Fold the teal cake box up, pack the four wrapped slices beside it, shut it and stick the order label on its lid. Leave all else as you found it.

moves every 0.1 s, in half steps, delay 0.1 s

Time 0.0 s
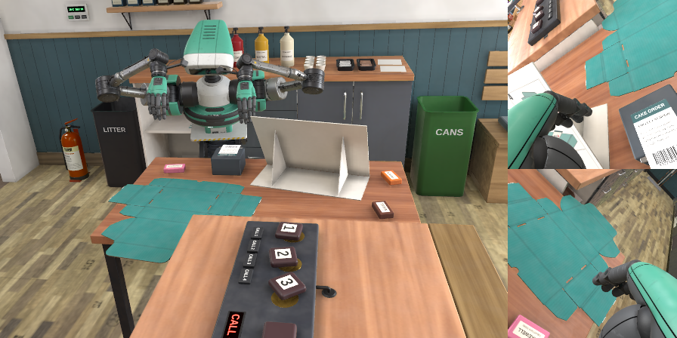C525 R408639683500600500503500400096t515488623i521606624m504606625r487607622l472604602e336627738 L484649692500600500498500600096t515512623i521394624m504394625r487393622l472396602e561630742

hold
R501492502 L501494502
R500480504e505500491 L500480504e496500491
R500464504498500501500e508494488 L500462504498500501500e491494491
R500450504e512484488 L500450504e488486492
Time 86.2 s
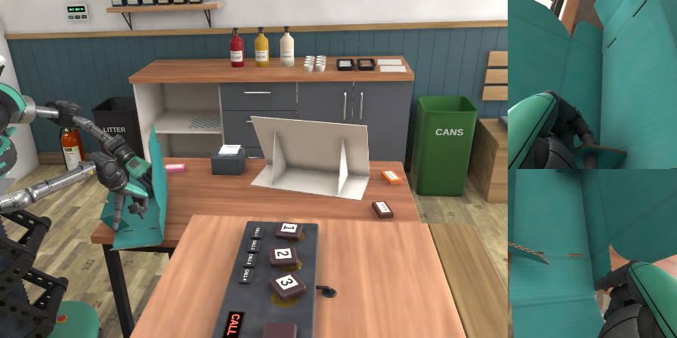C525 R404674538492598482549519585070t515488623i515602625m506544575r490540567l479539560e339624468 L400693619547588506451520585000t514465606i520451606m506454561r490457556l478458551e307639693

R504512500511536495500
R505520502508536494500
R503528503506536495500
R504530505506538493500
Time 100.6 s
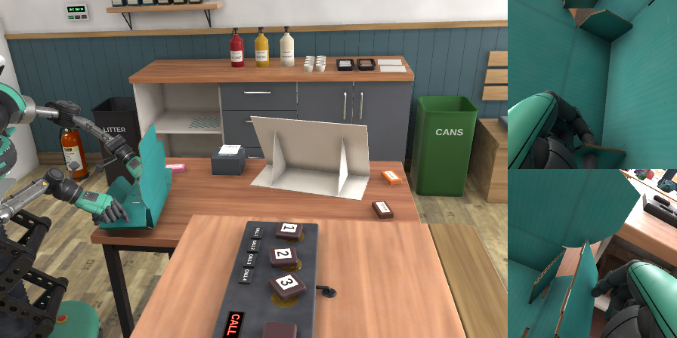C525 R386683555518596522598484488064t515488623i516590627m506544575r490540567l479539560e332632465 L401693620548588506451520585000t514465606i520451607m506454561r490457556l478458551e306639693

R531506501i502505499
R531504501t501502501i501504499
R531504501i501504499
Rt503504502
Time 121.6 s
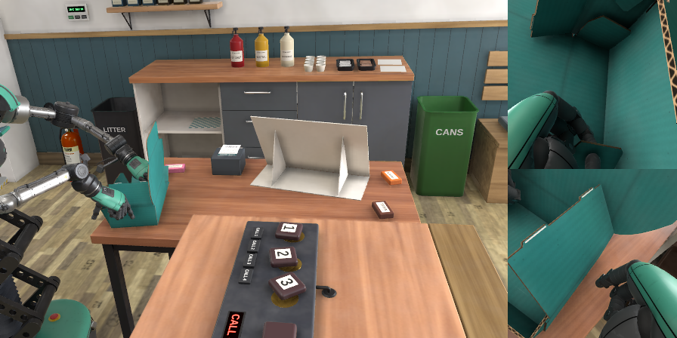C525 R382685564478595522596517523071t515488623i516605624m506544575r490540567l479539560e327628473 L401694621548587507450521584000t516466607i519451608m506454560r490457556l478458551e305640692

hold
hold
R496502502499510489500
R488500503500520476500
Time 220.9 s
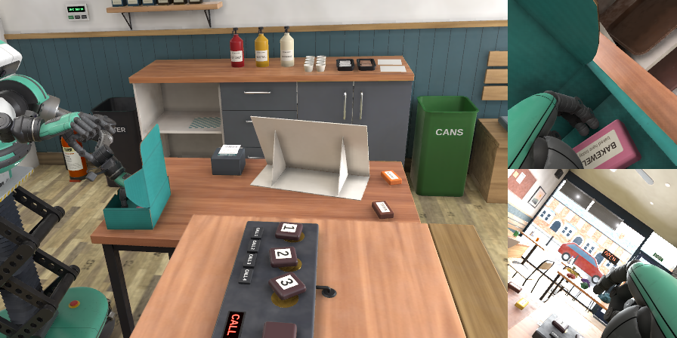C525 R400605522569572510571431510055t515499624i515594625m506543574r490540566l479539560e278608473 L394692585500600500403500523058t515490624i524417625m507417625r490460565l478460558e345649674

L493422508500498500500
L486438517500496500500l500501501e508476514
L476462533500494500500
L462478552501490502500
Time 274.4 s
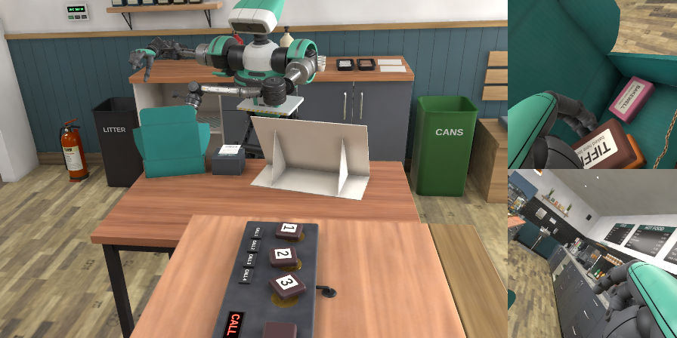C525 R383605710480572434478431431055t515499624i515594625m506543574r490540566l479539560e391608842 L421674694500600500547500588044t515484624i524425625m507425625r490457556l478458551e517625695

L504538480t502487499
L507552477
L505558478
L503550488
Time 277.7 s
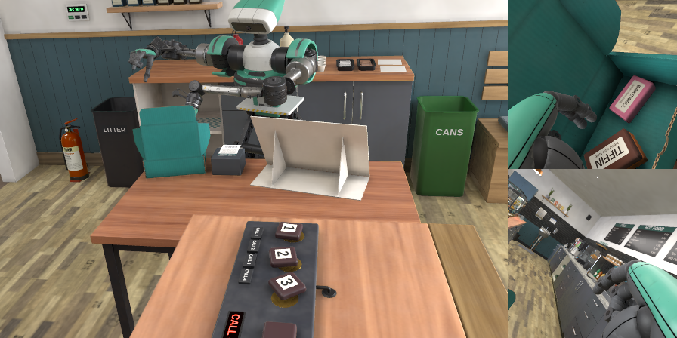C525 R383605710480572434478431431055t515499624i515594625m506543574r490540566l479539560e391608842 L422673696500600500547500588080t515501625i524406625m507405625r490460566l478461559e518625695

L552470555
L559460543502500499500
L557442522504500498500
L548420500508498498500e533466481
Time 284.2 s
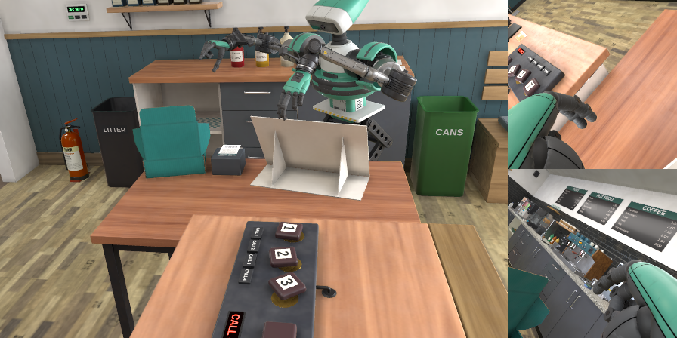C525 R449605741454572448452431446055t515499624i515594625m506543574r490540566l479539560e510608858 L528625623490599509550497587080t515501625i524406625m507405625r490460566l478461559e624609641

L546544413496470506500
L547546415496472506500
L548548418496474506500
L549550420497476503500e537506505
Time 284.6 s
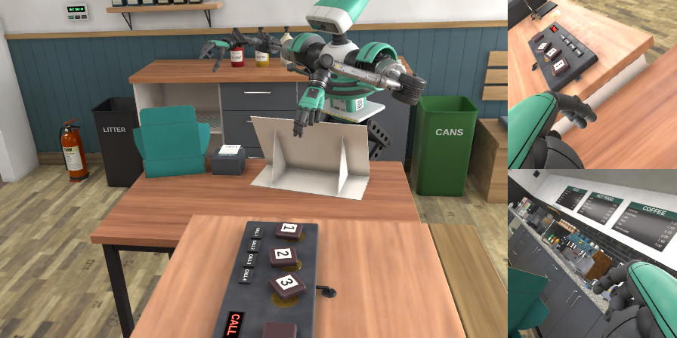C525 R449605741454572448452431446055t515499624i515594625m506543574r490540566l479539560e510608858 L538634605484599504531501595080t515501625i524406625m507405625r490460566l478461559e633613641

L552552421497478503500
L551552424497480503500
L553556427499482503500
L553556427500484504500
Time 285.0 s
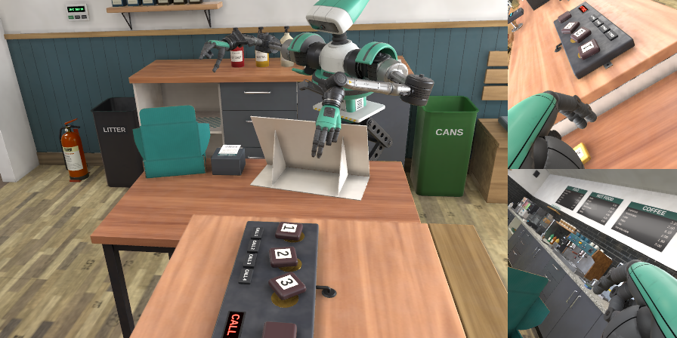C525 R449605741454572448452431446055t515499624i515594625m506543574r490540566l479539560e510607858 L549646588482598500515503599080t515501625i524406625m507405625r490460566l478461559e640615643

L555558428500486504500
L554560431500488504500
L555562433502488504500
L556562435502490504500
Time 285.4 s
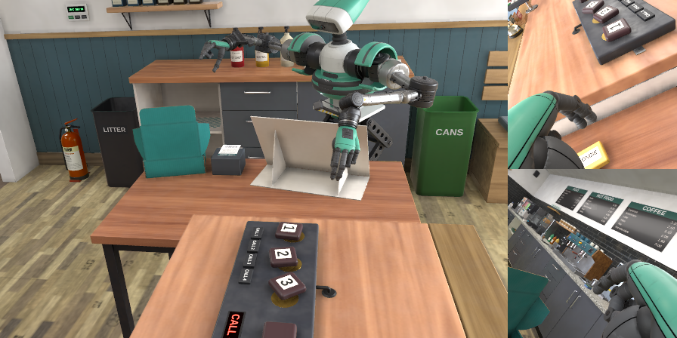C525 R449605741454572448452431446055t515499624i515594625m506543574r490540566l479539560e510607858 L561658573479598499505502600080t515501625i524406625m507405625r490460566l478461559e645617644

L557564437501492502500
L556564439501492502500
L546554448501494502500
L537542461502496504500e495502498
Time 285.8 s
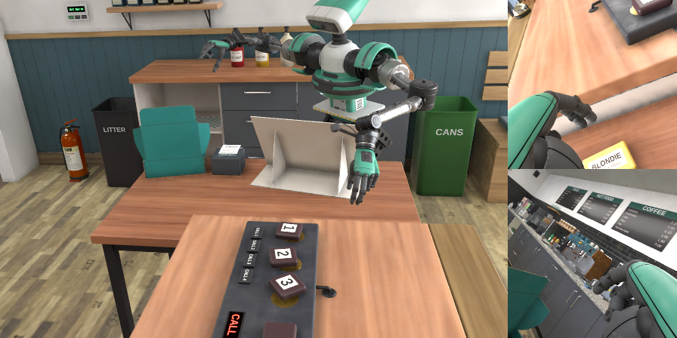C525 R449605741454572448452431446055t515499624i515594625m506543574r490540566l479539560e510607858 L573672560477597499499500600080t515501625i524406625m507405625r490460566l478461559e646620644

L521524479e497496497
L507506492500498500500e497500499
hold
hold
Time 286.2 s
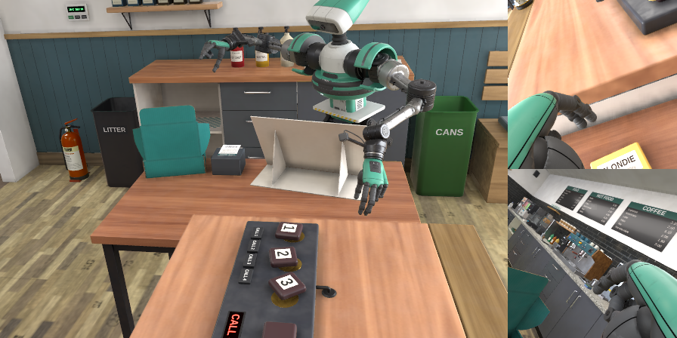C525 R449605741454572448452431446055t515499624i515594625m506543574r490540566l479539560e510608858 L577676556476597500498499600080t515501625i524406625m507405625r490460566l478461559e645621644

L498526501t500499500i500503500m500503500
L498556501t500497500i500505500m500505500
L498574501i500505500
L497574499t500497500i500505500m500505500
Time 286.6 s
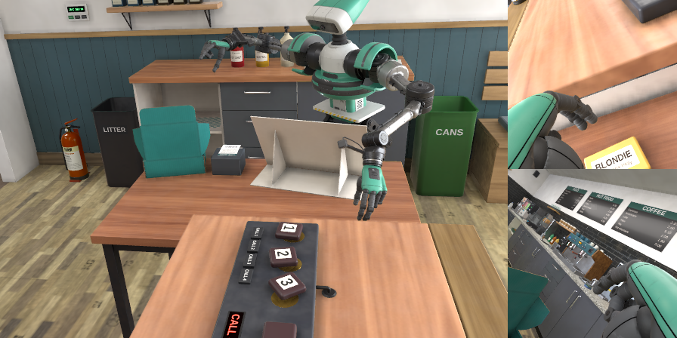C525 R449605741454572448452431446055t515499624i515594625m506543574r490540566l479539560e510608858 L576684556476597500498499600075t515499625i524409625m507409625r490460566l478461559e643623644

L498566501t500497500m500504500
L500552500t500497500
L502530499t500497500i500501500
Lt500497500
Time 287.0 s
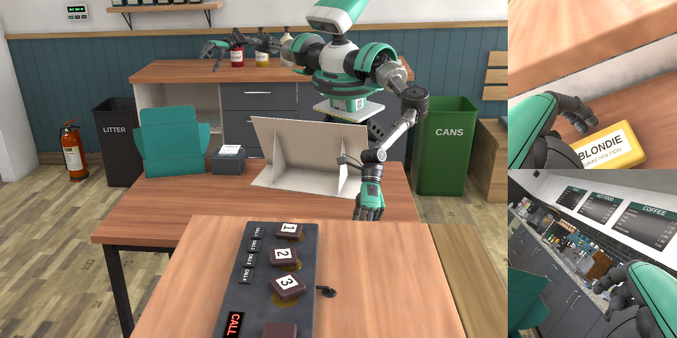C525 R449605741454572448452431446055t515499624i515594625m506543574r490540566l479539560e510608858 L576697556476597500498499600068t515496625i524413625m507413625r490460566l478461559e640627644

Lt500499500i500502500m500502500
Lt500495500i500504500m499504500r500500498l500499498
Lt500494500i500505500m499505500r500500497l501500497
Lt500497500i500504500m500504500r500500501l500500501
Lt500497500i500505500m500505500r500500502
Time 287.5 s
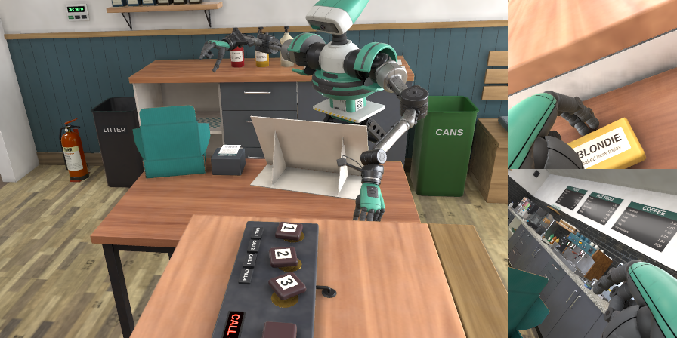C525 R449605741454572448452431446055t515499624i515594625m506543574r490540566l479539560e510608858 L576698556476597500498500600059t515491625i524417625m506416625r490460564l478461558e640628644

Lt500497500i500505500m500505500l500500502
Li500505500m500505500
Lt500496500i500505500m500505500
Lt500496500i500505500m500505500
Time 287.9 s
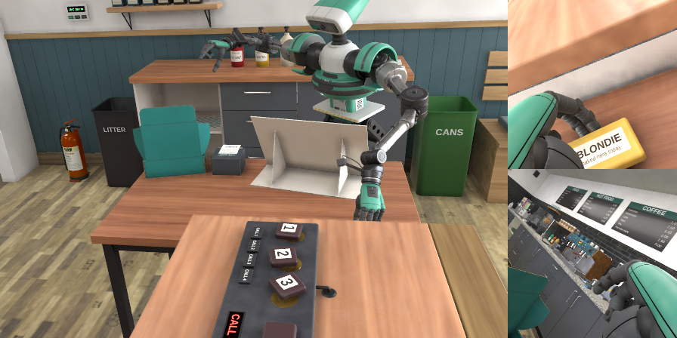C525 R449605741454572448452431446055t515499624i515594625m506543574r490540566l479539560e510608858 L576698556476597500498500600050t515487625i524422625m506422625r490460566l479461560e640628644

Lt500496500i500505500m500505500
Lt500499500i500501500m500501500
Lt500494499i500502499m500502499r500500499l500500499
Lt500489498i499503499m500503498r500500497l501500497
Lt500487498i499505499m500505498
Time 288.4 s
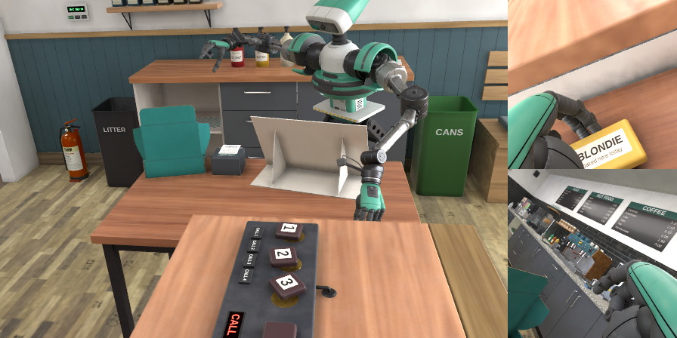C525 R449605741454572448452431446055t515499624i515594625m506543574r490540566l479539560e510608858 L576698556476597500498500600045t515486625i524426625m506425625r490460566l479461559e640628644

Lm500505499r500500497
Li500507499m500507499r500500497l501500497
Lr500500497
Lt501488499r500500497
Lr500500497l500500498
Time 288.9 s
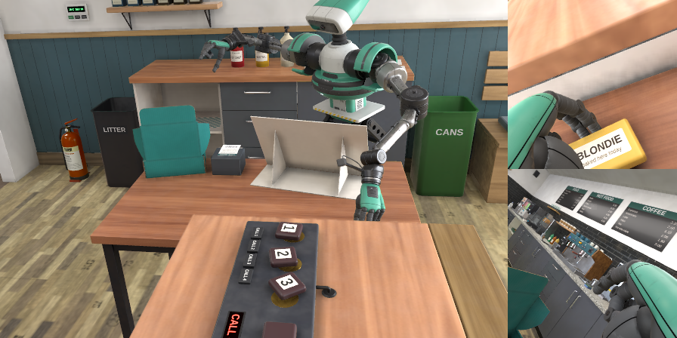C525 R449605741454572448452431446055t515499624i515594625m506543574r490540566l479539560e510608858 L576698556476597500498500600044t515485624i524426625m506425625r490460562l479461555e640628644

L501496502
L501474502
L498446501i499505499r500499498l500499498
L496420506500502500500
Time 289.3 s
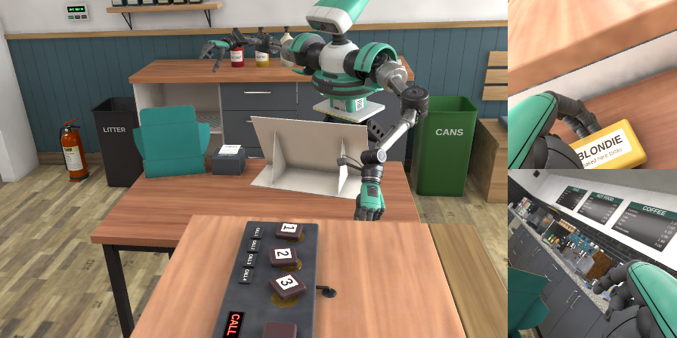C525 R449605741454572448452431446055t515499624i515594625m506543574r490540566l479539560e510608858 L576696556476597500498500600044t515485625i524426625m506426625r490460559l479461553e640627644

L492404517500504500500
L485404535499508498500t502488498r499499499l500499499
L475414551499514498500
L471422562501518497500
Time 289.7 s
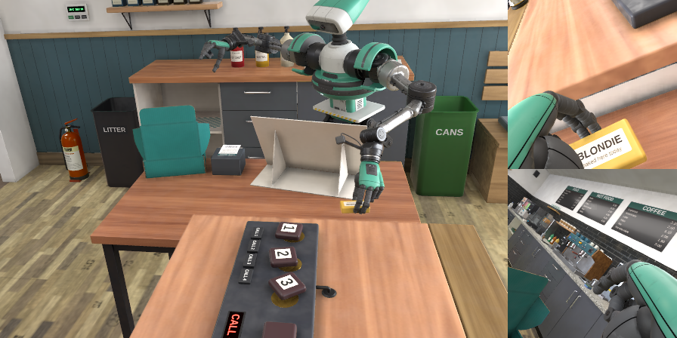C525 R449605741454572448452431446055t515499624i515594625m506543574r490540566l479539560e510608858 L574677559477597500501500600044t515485625i524426625m506426625r490459557l479460551e646621645

L468426565500518496500r500498499l500499500
L467426568500518496500
L465426569501518497500
L465426569501518497500e504480500
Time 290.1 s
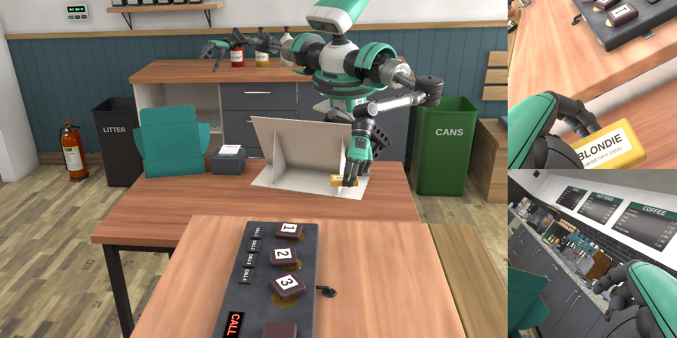C525 R449605741454572448452431446055t515499624i515594625m506543574r490540566l479539560e510608858 L568661573479598502513501599044t516485624i524426625m506426625r490458556l478458551e651617646

L467428568500518496500
L468432565500516496500
L471440557498514496500
L478454543499512498500t499488498
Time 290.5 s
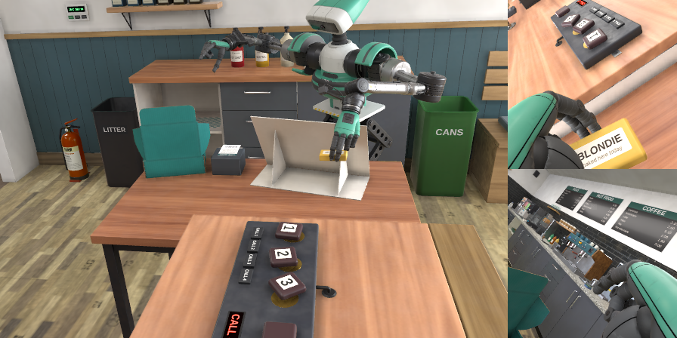C525 R449605741454572448452431446055t515499624i515594625m506543574r490540566l479539560e510608858 L561646587482598504525501597044t516485624i524426625m506426625r490457556l478458551e652614646

L482464533502508499500
L481462535501508497500
L478454543498510496500
L481456540499510498500
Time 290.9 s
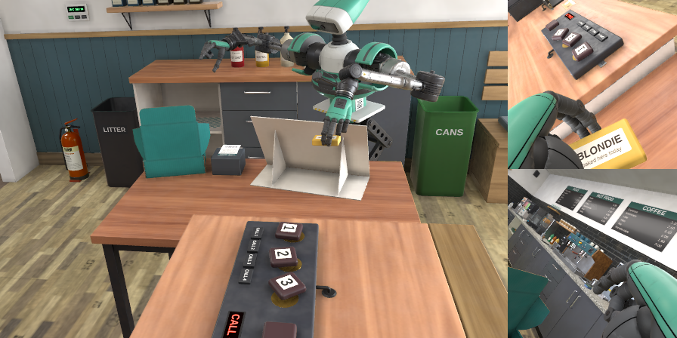C525 R449605741454572448452431446055t515499624i515594625m506543574r490540566l479539560e510608858 L556637595484599505532501595044t515485624i524426625m506426625r490457556l478458551e650613645

L483464534499508498500
L481460540499508498500
L477450546499510498500
L475450547498510496500
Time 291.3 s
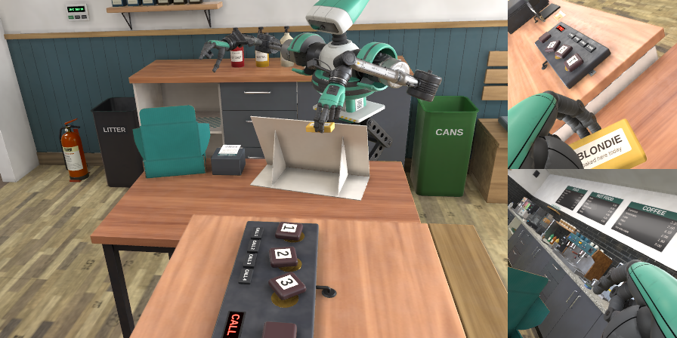C525 R449605741454572448452431446055t515499624i515594625m506543574r490540566l479539560e510608858 L552629604486599504538501592044t515485624i524426625m506426625r490457556l478458551e646612644

L477456541498510496500e471484494
L488472526
Lt501488499
L500500500500500500500
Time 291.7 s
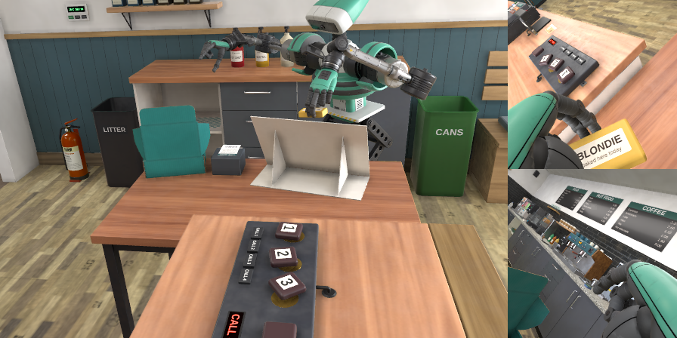C525 R449605741454572448452431446055t515499624i515594625m506543574r490540566l479539560e510607858 L547620612489599504544502590044t515485624i524426625m506426625r490457556l478458551e641609643

hold
L500500500
B500498502
B501494504
